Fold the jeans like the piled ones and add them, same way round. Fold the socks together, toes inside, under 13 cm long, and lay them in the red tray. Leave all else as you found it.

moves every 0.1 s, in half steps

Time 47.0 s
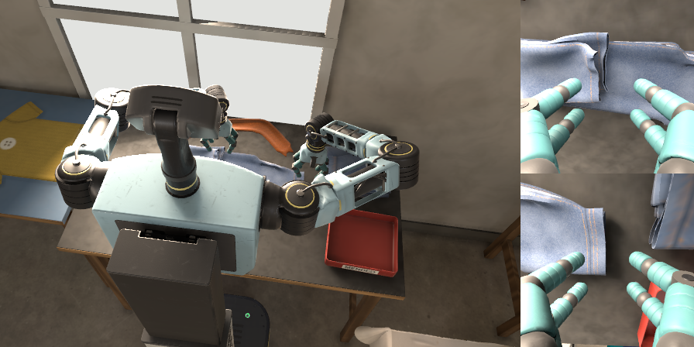C555 R548794455497600500599503487044t519470631i519530631m481530631r481470631e585705396 L472793481501600501599500486051t518534631i519467631m481467631r481534631e405716447

L383480503
L385492502
L385496504498500498500
L385498504
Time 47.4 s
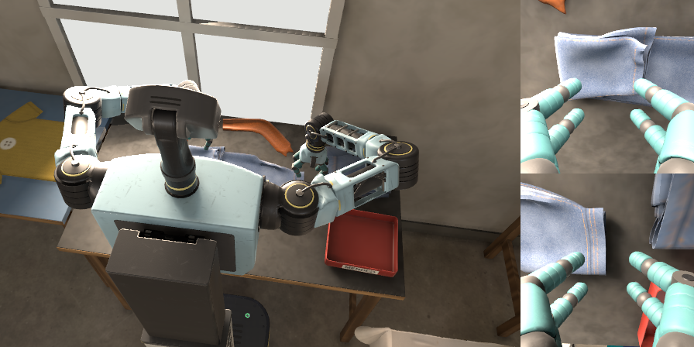C555 R548794455497600500599503487044t519470631i519530631m481530631r481470631e586705395 L452791482501600501599499486051t518534631i519467631m481466631r481534631e388713445

L383500505497500496500
L381500503497500496500
L381500503497500494500e421490459
L379500503497500494500e423486452
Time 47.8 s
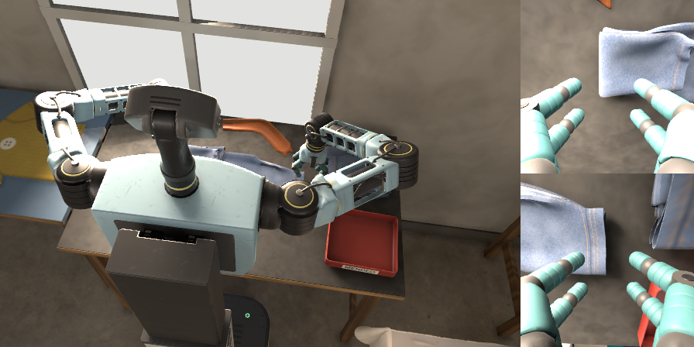C555 R548794455497600500599503487044t519470631i519530631m481530631r481470631e585705395 L433791483504600500599496486051t518534631i519467631m481466631r481534631e372712438

L385500504499500494500
L393500503499500494500
L413498502
L434498501499500496500
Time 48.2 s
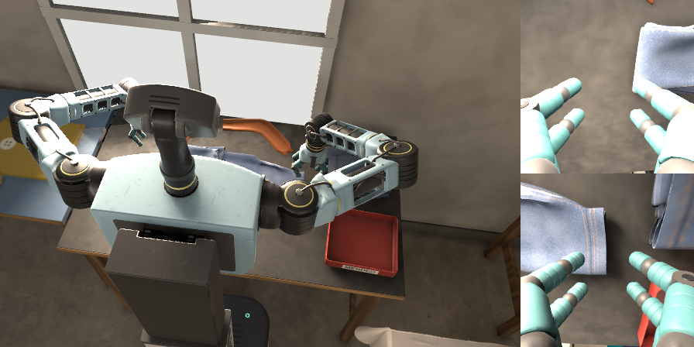C555 R548794455497600500599503487044t519470631i519530631m481530631r481470631e585705396 L416791483508600499599492486051t518534631i519467631m481466631r481534631e361710430

L458498500
hold
L492500499
hold
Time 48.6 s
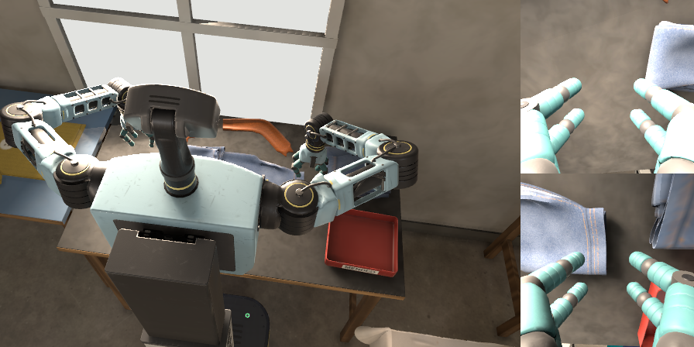C555 R548794455497600500599503487044t519470631i519530631m481530631r481470631e585705396 L409791484509600499599491486051t518534631i519467631m481466631r481534631e359710428

hold
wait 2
L502498498
L504498497
hold
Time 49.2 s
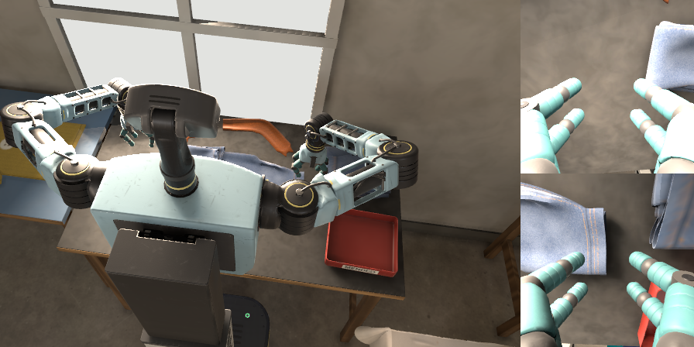C555 R548794455497600500599503487044t519470631i519530631m481530631r481470631e585705396 L409791484509600499599491486051t518534631i519467631m481466631r481534631e359710428

hold
hold
hold
R502498498 B500501500
R506498497 B500503500
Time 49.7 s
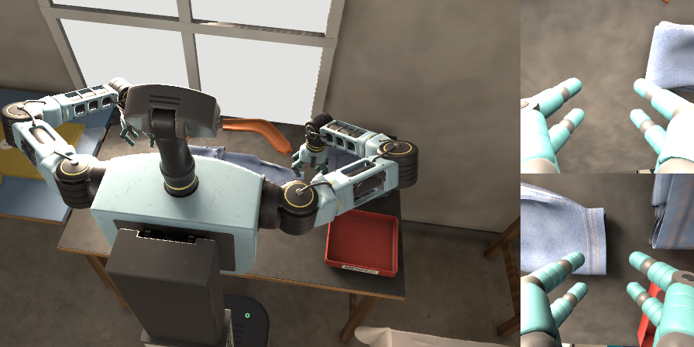C555 R548794455497600500599503487044t519470631i519530631m481530631r481470631e585705396 L409791484509600499599491486051t518534631i519467631m481466631r481534631e359710428

R512498496 B500505500
R516498496 L498500498 B500507500
R520498495 B500509500
R523500495 B500511500
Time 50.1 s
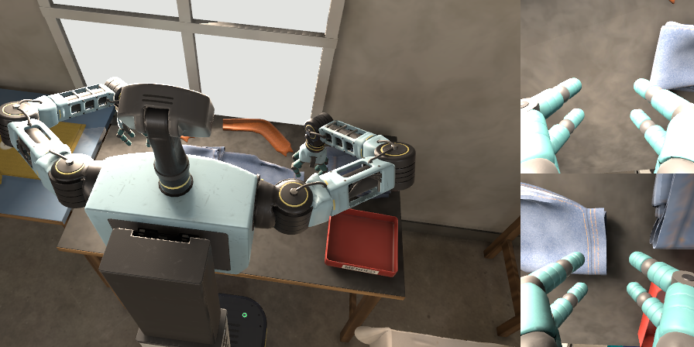C555 R548794455497600500599503487044t519470631i519530631m481530631r481470631e583705395 L406791484509600499599491486051t518534631i519467631m481466631r481534631e356710428

R527500494 B500512500
R529498494 B500513500
R533498493 B500514501
R535498493 B500515501
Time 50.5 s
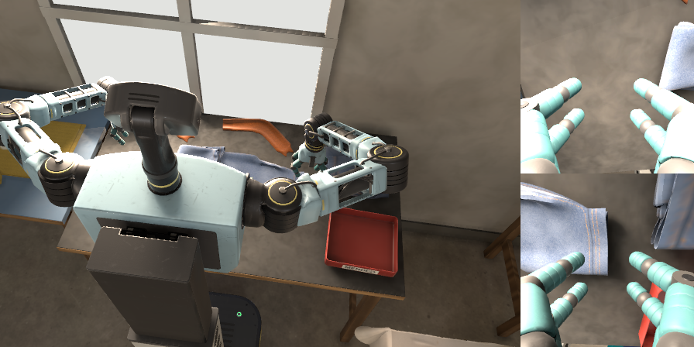C555 R547794455496600500599504487044t519470631i519530631m481530631r481470631e579705393 L400791485509600499599491486051t518534631i519467631m481466631r481534631e350710429

R537498493 B500516500
R539498492 B500516500
R539500492 B500516500
R539500492 B500516500
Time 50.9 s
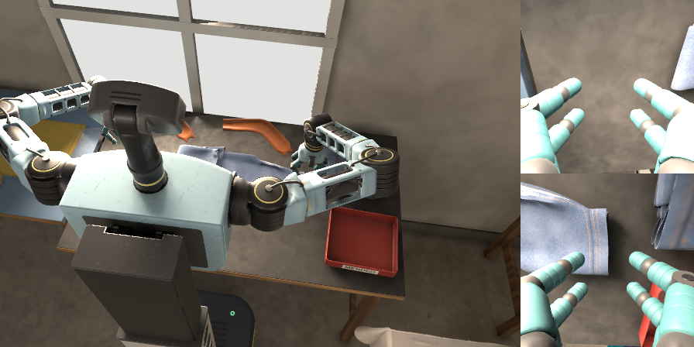C555 R547794455497600500599503487044t519470631i519530631m481530631r481470631e573705390 L393791486509600499599491486051t518534631i519467631m481466631r481534631e343710430

R539500492 B500515500
R537498493 B500514500
R533498493 B500514500
R531500494 B500513500
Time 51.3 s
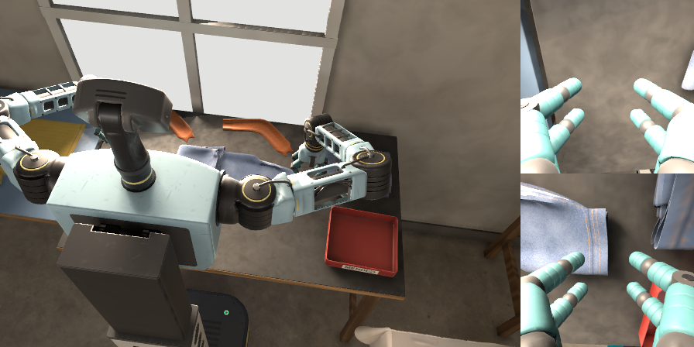C555 R547794455496600500599504487044t519470631i519530631m481530631r481470631e568705388 L387791487509600499599491486051t518534631i519467631m481466631r481534631e337710431

R527500494 B500511500
R523500495 B500509500
R520500495 B500507500
R516498496 B500505501
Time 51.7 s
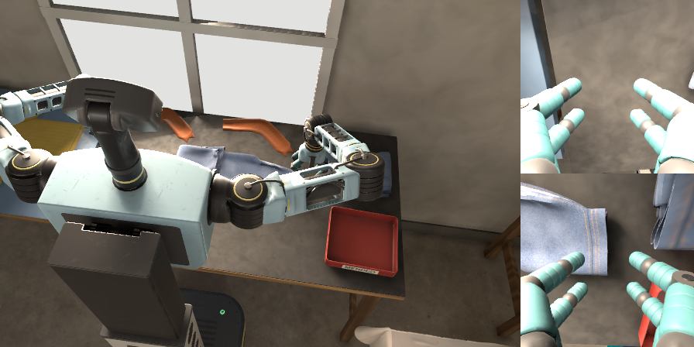C555 R547794455497600500599503487044t519470631i519530631m481530631r481470631e564705387 L383791487509600499599491486051t518534631i519467631m481466631r481534631e333710431

R512498496 B500503501
hold
hold
hold
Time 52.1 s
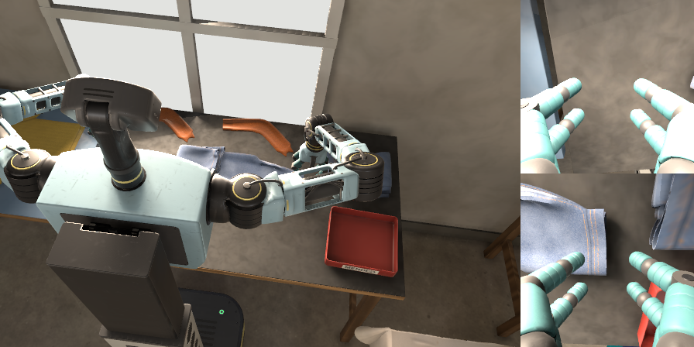C555 R548794455497600500599503487044t519470631i519530631m481530631r481470631e564705387 L382791487509600499599491487051t518534631i519467631m481466631r481534631e332710431

hold
hold
R496508499
R494520499
R490538499500500502500
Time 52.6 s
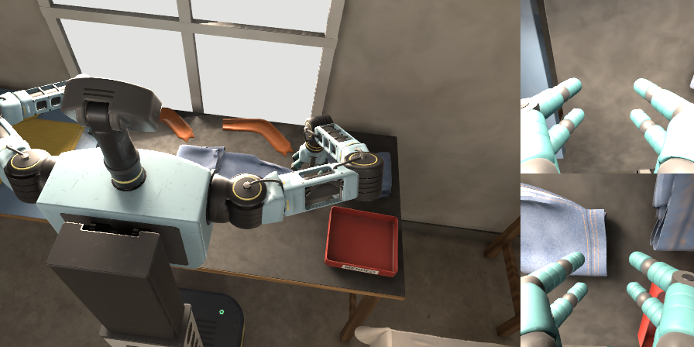C555 R548796455497600500599503487044t519470631i519530631m481530631r481470631e563706388 L382791487509600499599491487051t518534631i519467631m481466631r481534631e332710431

R486552502
R482562502
R482562502502502502500
R484552500
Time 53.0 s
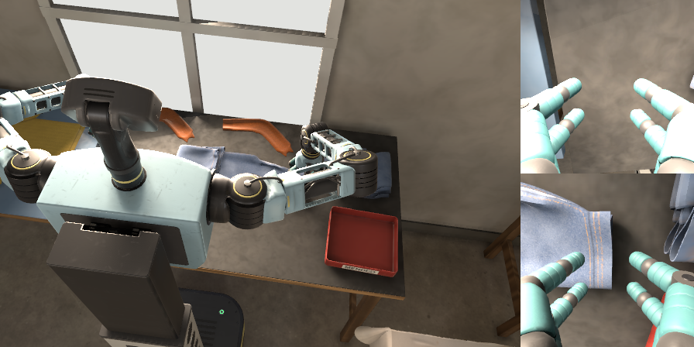C555 R545806456495600500599504487044t519470631i519530631m481530631r481470631e562709393 L382791487509600499599491487051t518534631i519467631m481466631r481534631e332710431

R488538500
R494522499
hold
hold
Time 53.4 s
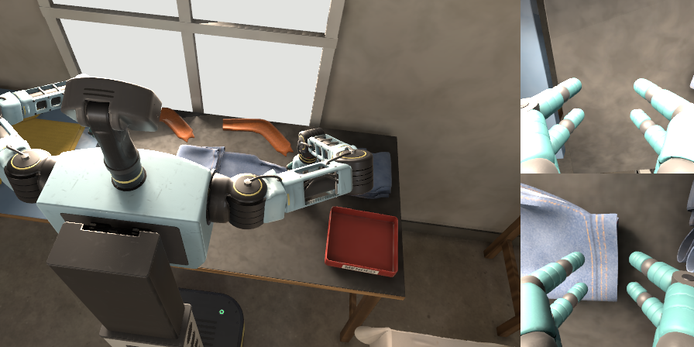C555 R544811456495600501599505486044t519470631i519530631m481530631r481470631e560711395 L382791487509600499599491487051t518534631i519467631m481466631r481534631e332710431

hold
hold
hold
R498498498
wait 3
R496504499
R494510499
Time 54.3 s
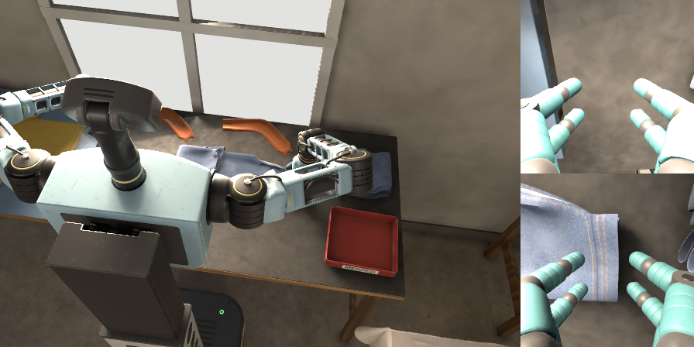C555 R543811456495600501599505486044t519470631i519530631m481530631r481470631e560711395 L382791487509600499599491487051t518534631i519467631m481466631r481534631e332710431

R492520499
R492528499
R492534501
R496534499
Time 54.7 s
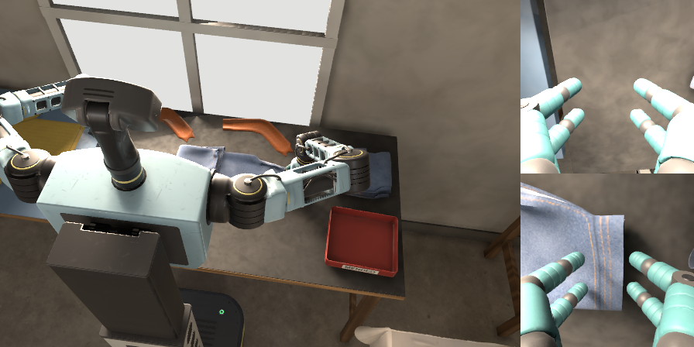C555 R542816456495600501599505486044t519470631i519530631m481530631r481470631e559713397 L382791487509600499599491487051t518534631i519467631m481466631r481534631e332710431

R498528498
R500520498
R500512498
hold
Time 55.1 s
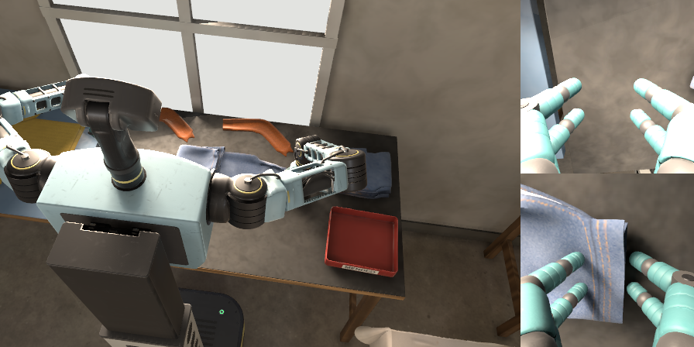C555 R542819456495600501599505486044t519470631i519530631m481530631r481470631e558715398 L382791487509600499599491487051t518534631i519467631m481466631r481534631e332710431

hold
hold
R498502498t500504501i500495500m500495500r500504501
R496502499
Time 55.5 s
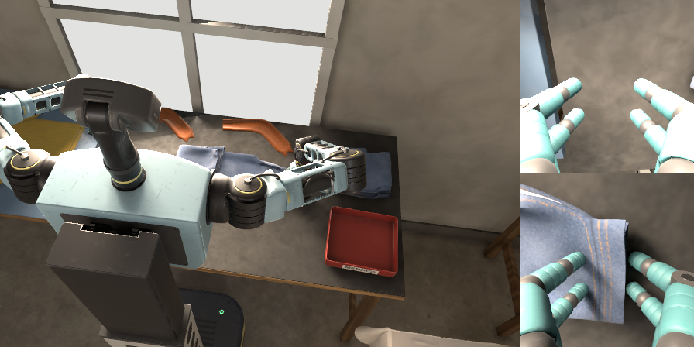C555 R542819456494600501599506486040t519472631i519528631m481528631r481472631e558715398 L382791487509600499599491487051t518534631i519467631m481466631r481534631e332710431

R496502499t500505500i500495500m500495500r500504500
R496504499t500506500i500495500m500495500r500505500
R496504499t500506500i500495500m500495500r500505500
R496504499i500495500m500495500
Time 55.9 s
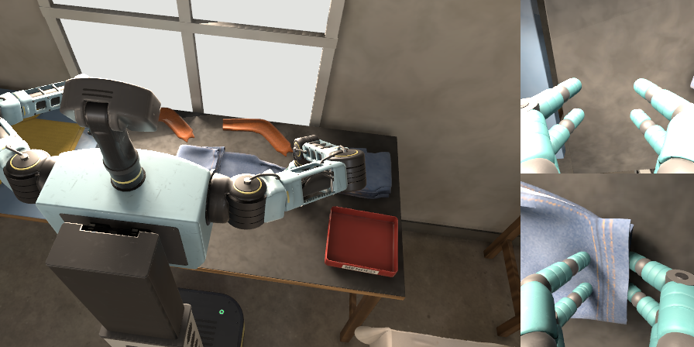C555 R540819457495600501599506486030t519476632i519523631m481522631r481476631e558715399 L382791487509600499599491487051t518534631i519467631m481466631r481534631e332710431

R496504499t500506500i500495500m500495500r500505500
R496504499t500506499i500495500m500495500
R496504499499500496500t500506499i500495500m500495500r500505500
R496504499t500501500i500494500m500495500
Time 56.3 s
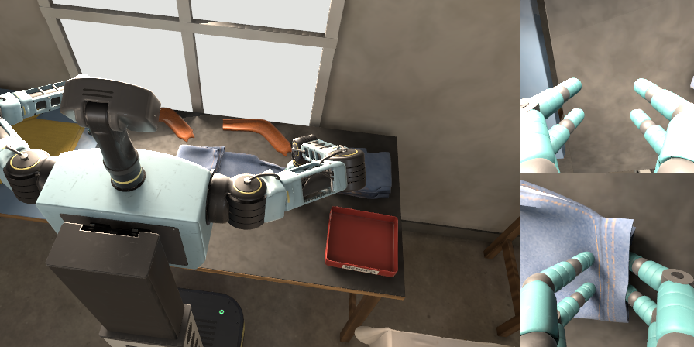C555 R540819457495600501599505486024t519480631i519521632m481519632r481479631e558715399 L382791487509600499599491487051t518534631i519467631m481466631r481534631e332710431

R496504499i500493499m500494500r500505500
R496504499i500492499m500494500
R494504499i500495499m500493499r500501500
Ri500498499m500492499
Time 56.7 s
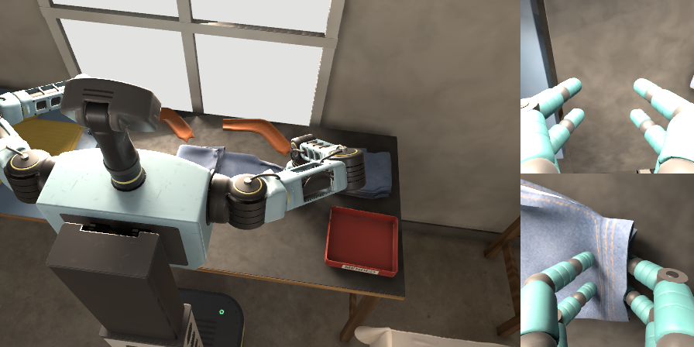C555 R539819457496600501599504486019t519481631i519516632m481517632r481480631e557715399 L382791487509600499599491487051t518534631i519467631m481466631r481534631e332710431

R492504499t500507498i500490496m500487495r500510497
R492504499t500517492i500474487m500472485r500526488
Rt500526487i500463476m500460473r500539477
Rt500523487i500468476m500461471r500538475
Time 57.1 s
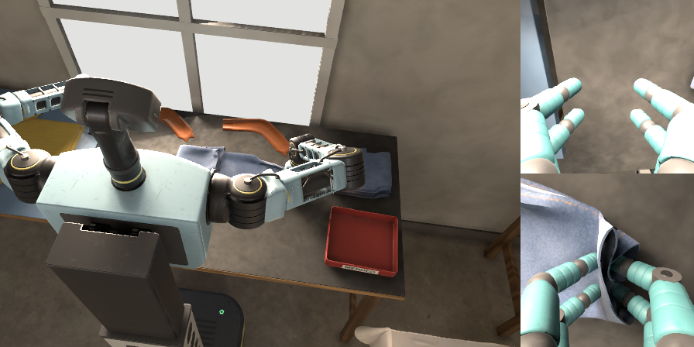C555 R538819457496600501599504486002t519488628i519506627m481511630r481487628e557715400 L382791487509600499599491487051t518534631i519467631m481466631r481534631e332710431

Ri500470478m500462472r500535477
Rr500532479
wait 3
R499496496
R497490496
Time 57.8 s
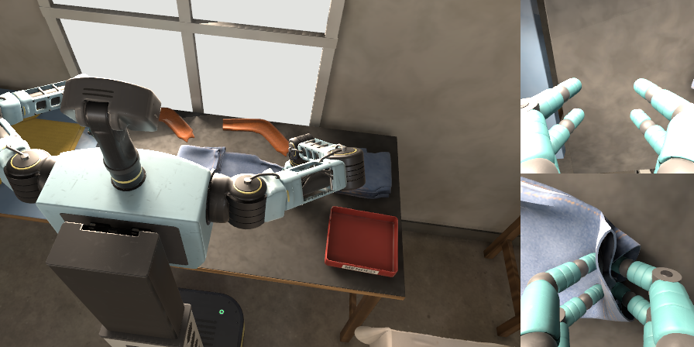C555 R538819457496600501599504486001t519488628i519505627m481511630r481490627e557715400 L382791487509600499599491487051t518534631i519467631m481466631r481534631e332710431

R495478497
R494468499e504482499
R488456500
R484450500
